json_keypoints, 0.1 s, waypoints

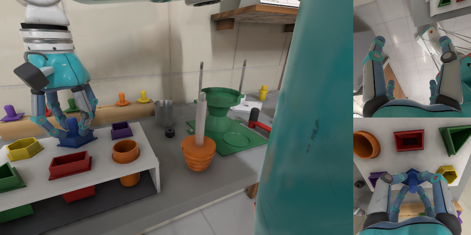R 429 -189 101, 1 1 -100, 99 13 2, 31, tips 0 -22 123, 23 0 123, 0 22 123, -21 0 123. L 395 140 329, 0 0 -100, 0 -100 0, 126, tips 0 73 123, 73 0 123, 0 -73 123, -73 0 123. Base. Head -56 25. Camera 129 -76 242, 50 -75 -43, -83 -56 0
{"right": {"points": [427.6, -189.8, 220.8, 404.0, -192.2, 100.5, 454.7, -185.5, 101.3], "thumb": [0.0, -22.2, 123.5], "index": [22.6, 0.0, 123.0], "middle": [0.0, 22.3, 123.3], "ring": [-21.2, 0.0, 122.8]}, "left": {"points": [395.6, 139.7, 448.8, 395.2, 66.5, 328.9, 395.2, 212.6, 328.7], "thumb": [0.0, 72.7, 123.1], "index": [72.8, 0.0, 123.1], "middle": [0.0, -72.8, 123.1], "ring": [-72.8, 0.0, 123.1]}, "base": [0.0, 0.0, 0.000], "head": [-0.980, 0.440]}

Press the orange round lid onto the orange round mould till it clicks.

{"right": {"points": [428.7, -190.9, 236.7, 403.6, -193.1, 116.3, 457.0, -186.0, 117.1], "thumb": [0.0, -23.7, 123.6], "index": [23.6, 0.0, 123.4], "middle": [0.0, 23.2, 123.2], "ring": [-23.4, 0.0, 123.0]}, "left": {"points": [395.5, 140.0, 448.3, 395.4, 66.9, 328.3, 395.4, 213.0, 328.3]}, "base": [0.5, 0.0, 0.001], "head": [-0.975, 0.438]}
